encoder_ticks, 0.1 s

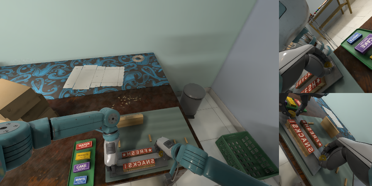R joints -1 38 -41 124 1 -61 38, 325 -154 800, 0 1 -100, 95 31 0, 19, tips 15 30 124, 24 63 125, 6 64 125. L joints 66 12 -100 72 100 -85 -122, 328 67 798, 0 0 -100, 100 -1 0, 19, tips 15 -30 124, 24 -64 125, 6 -65 125. Torso joints 363. Base. Camera 129 -15 1421, 69 -12 -72, -18 -98 0
2031,2476,1579,3454,2058,1353,2481,19,15,30,124,24,63,125,6,64,125,2797,2182,908,2865,3185,1086,661,19,15,-30,124,24,-64,125,6,-65,125,363,0,0,2048

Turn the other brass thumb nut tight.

1965,2290,1628,3438,1814,1171,2663,5,17,41,121,23,57,124,6,60,124,2825,2096,835,2844,3124,995,461,5,15,-41,121,23,-59,124,6,-60,123,363,0,0,2048
